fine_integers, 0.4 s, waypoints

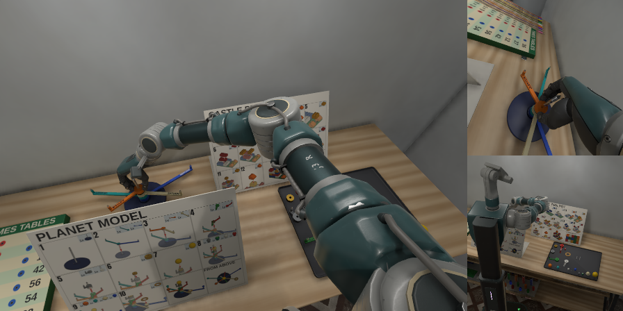R 600 90 87, -12 6 -99, 53 85 -1, 23, tips 14 27 124, 23 65 125, 6 64 125, -10 43 56, -22 42 51. Base. Head -24 50. Camera 126 -33 702, 58 -26 -77, -41 -91 0
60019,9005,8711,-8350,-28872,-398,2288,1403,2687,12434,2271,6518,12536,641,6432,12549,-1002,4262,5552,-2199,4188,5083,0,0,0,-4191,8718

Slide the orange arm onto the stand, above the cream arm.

59946,9006,8099,-8343,-28859,-409,809,1524,3943,12093,2263,5771,12320,632,5857,12333,-1051,4216,5581,-2160,4188,5074,-6,-12,1,-4193,8717
